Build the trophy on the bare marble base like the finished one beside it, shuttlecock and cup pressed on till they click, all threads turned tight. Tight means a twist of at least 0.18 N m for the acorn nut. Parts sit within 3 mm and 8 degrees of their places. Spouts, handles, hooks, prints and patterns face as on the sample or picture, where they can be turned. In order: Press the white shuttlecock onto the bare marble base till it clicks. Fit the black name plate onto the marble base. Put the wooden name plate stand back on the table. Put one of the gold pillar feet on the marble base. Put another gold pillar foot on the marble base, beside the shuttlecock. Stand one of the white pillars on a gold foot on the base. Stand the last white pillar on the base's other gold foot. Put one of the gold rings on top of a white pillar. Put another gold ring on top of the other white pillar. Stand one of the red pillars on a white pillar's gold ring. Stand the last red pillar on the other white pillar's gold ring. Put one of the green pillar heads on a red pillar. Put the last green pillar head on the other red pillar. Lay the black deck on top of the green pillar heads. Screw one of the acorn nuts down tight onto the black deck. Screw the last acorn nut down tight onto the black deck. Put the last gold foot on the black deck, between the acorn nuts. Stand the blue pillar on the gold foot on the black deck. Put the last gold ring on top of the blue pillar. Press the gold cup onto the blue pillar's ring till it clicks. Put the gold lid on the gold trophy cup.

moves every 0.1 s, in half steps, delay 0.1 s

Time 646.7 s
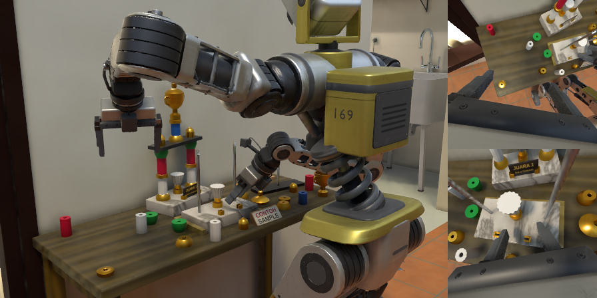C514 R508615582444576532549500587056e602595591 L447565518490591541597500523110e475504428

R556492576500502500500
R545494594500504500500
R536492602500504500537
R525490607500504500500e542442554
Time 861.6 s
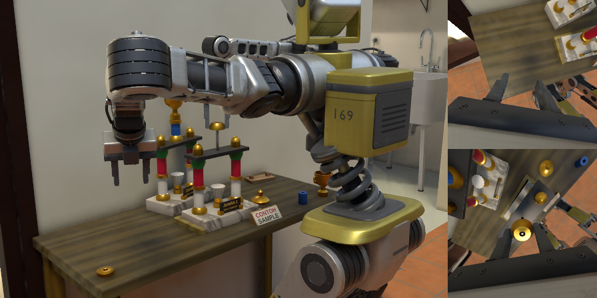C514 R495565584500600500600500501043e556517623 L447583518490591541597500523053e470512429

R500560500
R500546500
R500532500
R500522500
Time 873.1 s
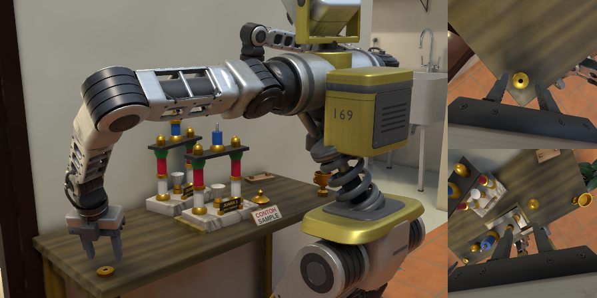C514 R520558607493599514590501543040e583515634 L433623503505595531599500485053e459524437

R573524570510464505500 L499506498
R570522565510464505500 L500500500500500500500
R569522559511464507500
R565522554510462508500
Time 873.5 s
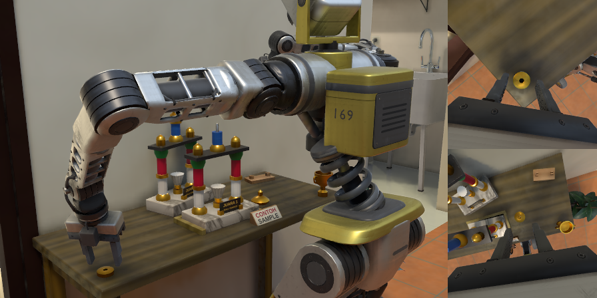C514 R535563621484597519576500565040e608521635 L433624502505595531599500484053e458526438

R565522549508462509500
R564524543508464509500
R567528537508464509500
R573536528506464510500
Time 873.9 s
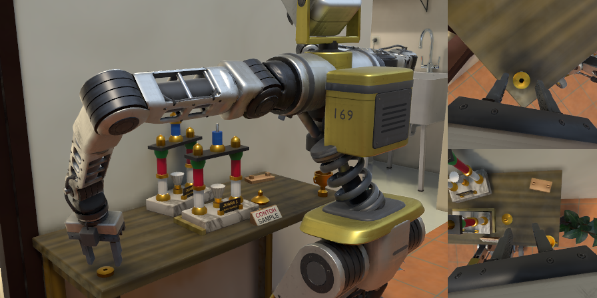C514 R548567630473594519558501581040e634526626 L433624502505595531599500484053e458526438

R581544518506468510500
R582550504505474509500
R575550492504482507500e570496415
R554540486502490503500
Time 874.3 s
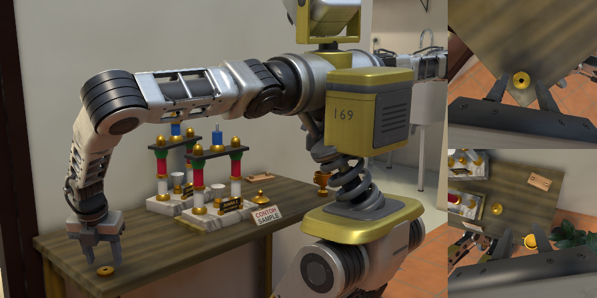C514 R566577634461591515536500593040e655525608 L433624502505595531599500484053e458526438

R536528485
R518516491 L500500500
hold
hold
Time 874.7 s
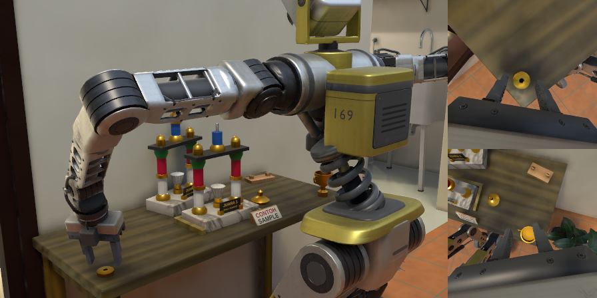C514 R573583631460590514533500594040e662525598 L433624502505595531599500484053e458526438

hold
L500508500
L500518500
L500524500
L499522498
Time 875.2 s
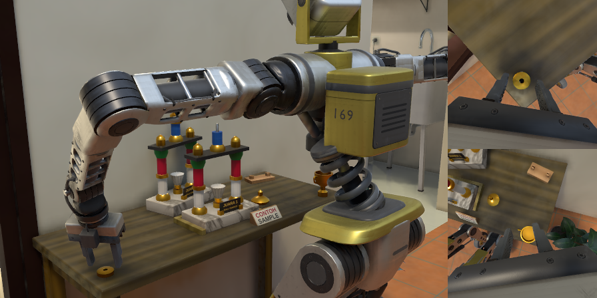C514 R573583631460591514534500594040e662525598 L433626502505595530599500484053e458527438

L499518498
L502512499
L500506500
L500502500
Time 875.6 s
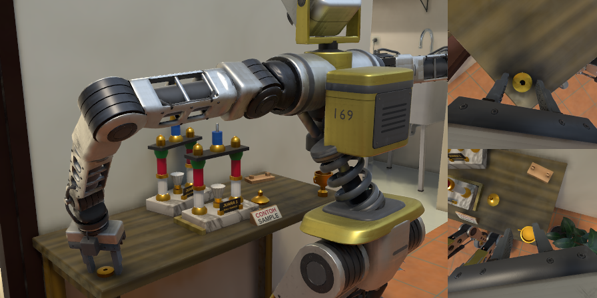C514 R573582631460591514534500594040e662525598 L433630502505595531599500484053e457529439

hold
L500500500500500500460
L500500500500500500460
L500500500500500500460
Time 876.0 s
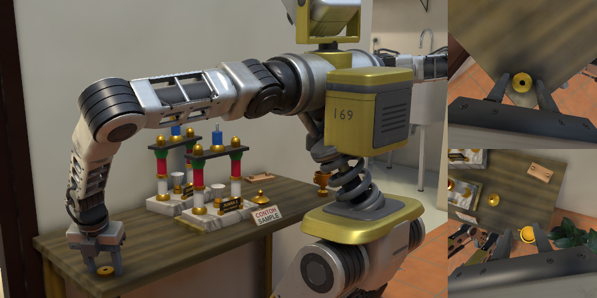C514 R573582631460591514534500594040e662525598 L433630502505595531599500484037e457529440

L500500500500500500490
L500500500500500500490
L500500500500500500490
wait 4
L503482505
L507462512
L516444530
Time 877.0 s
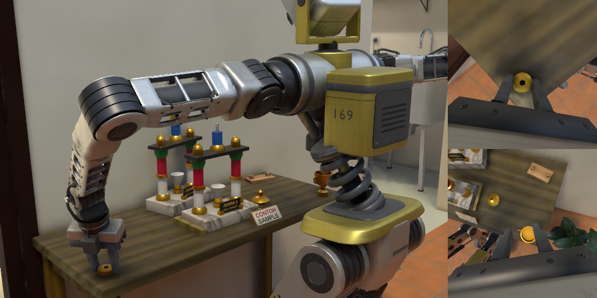C514 R573582631460591514534500594040e662525598 L433628503505595531599500484036e457528439

L526432547
L536428560
L542428566
L543430570
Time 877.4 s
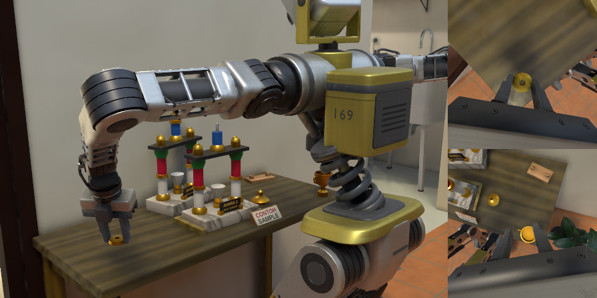C514 R573582631460591514534500594040e662525598 L438615511505595530599500484036e458525438

L545432574
L547434574
L549434573
L548434571
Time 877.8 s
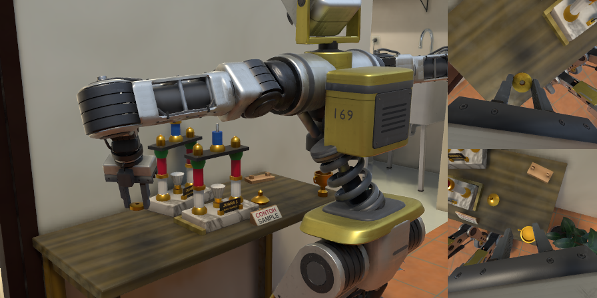C514 R573582631460591514534500594040e662525598 L449599529505595530599500484036e455528441

L548434571
L551436572e462536572
L554436573e460528585
L555436572e463526597
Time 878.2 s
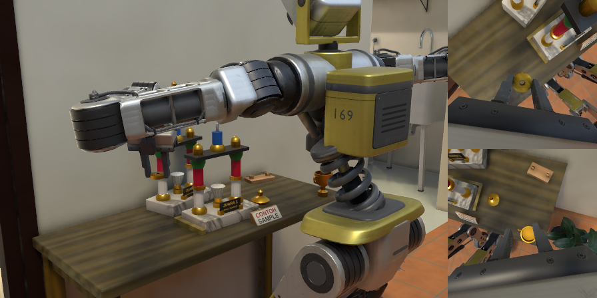C514 R573583631460591514534500594040e662525598 L460585544505595531599500484036e448537453

L555438572
L557442571
L557442571
L560444571
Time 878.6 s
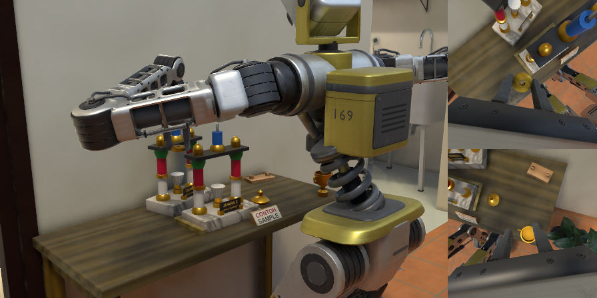C514 R573582631460591514534500594040e662525598 L472571559505595530599500484036e442541477

L562446572
L563450574
L562454572
L558466565
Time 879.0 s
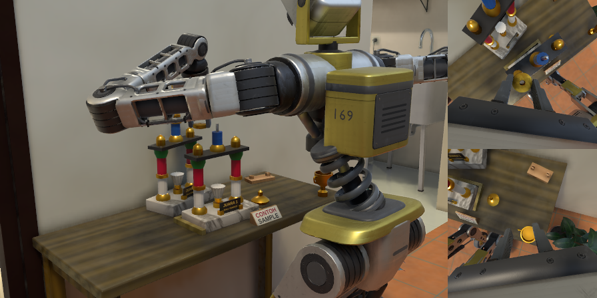C514 R573582631460591514534500594040e662525598 L486560574505595530599500484036e442538503

L549480554
L533498536
L519510519
R500500500 L507512508
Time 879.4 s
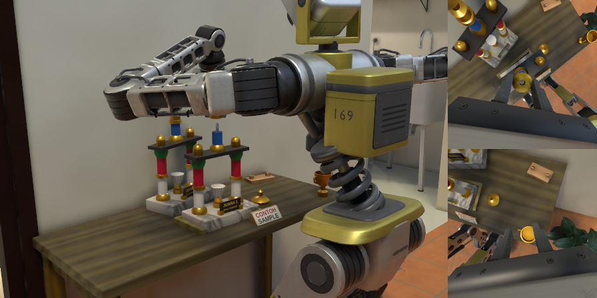C514 R573583631460591514534500594040e662525598 L495557584505595530599500484036e447534519

hold
hold
hold
L500504500
L500510500
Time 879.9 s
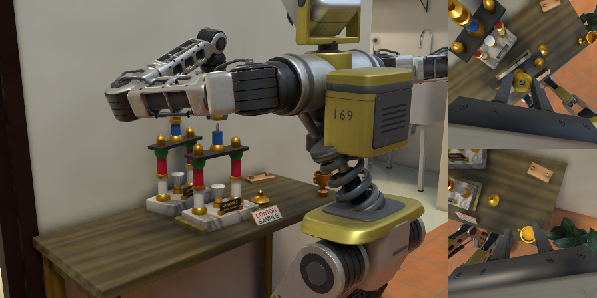C514 R573583632460591514534500594040e662525598 L495558585505595531599500484036e448535520

L500514500
L500516500
L498520501
L500524500
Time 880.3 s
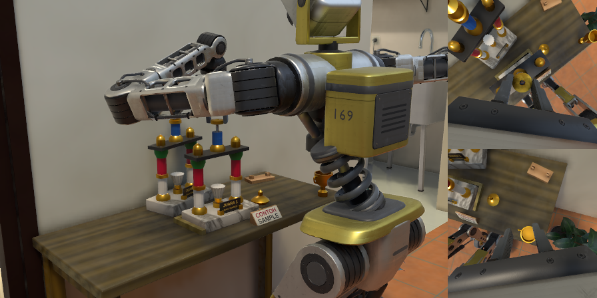C514 R573583632460591514534500594040e662525598 L495561585505595531599500484036e448537520

L500522500
L500518500
L500512500
L500508500500500500514
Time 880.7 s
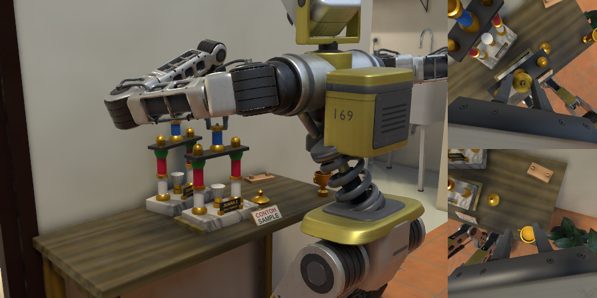C514 R573583632460591514534500594040e662525598 L495566585505595530599500484036e448539519

hold
hold
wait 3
R502508508499496498500 L495490484
R507518515499494498500 L488480465500498500500e484486470
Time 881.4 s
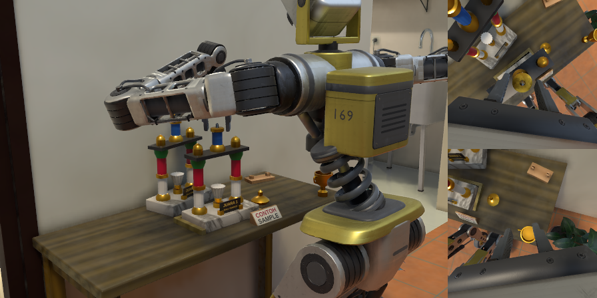C514 R573583632460591514534500594040e662525598 L495566585505595530599500484050e448540518

R509532511500488496500 L470482446502496499500
R511548503498482492534 L452490433502494499500
R513566494497476490500 L435506427502490499500
R516578488498474489500 L425518426502488499500
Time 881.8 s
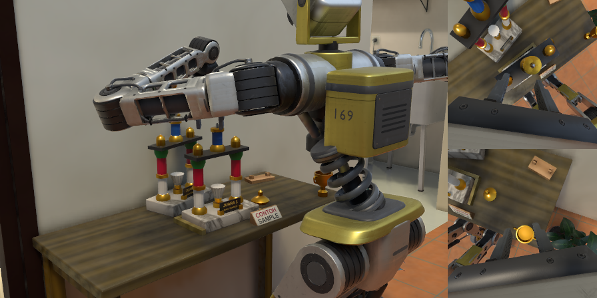C514 R575589634462592510525500597057e660525600 L489563575504595532599500487050e443538507

R518572487499474491500 L419526428502486499500
R516558488499478491500 L418528426501486502500
R512544493500486493500 L419530425501486502500
R505534497501492497500 L421532424502486499500
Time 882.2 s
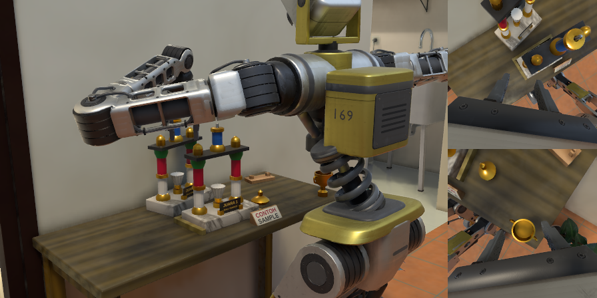C514 R578604631468595502507500600074e658525604 L472568559501594534600500496050e441540480

R502518499 L424532422502484499500
R500506500 L428532420503484501500
L433532417505482501500
L438532414508480502500
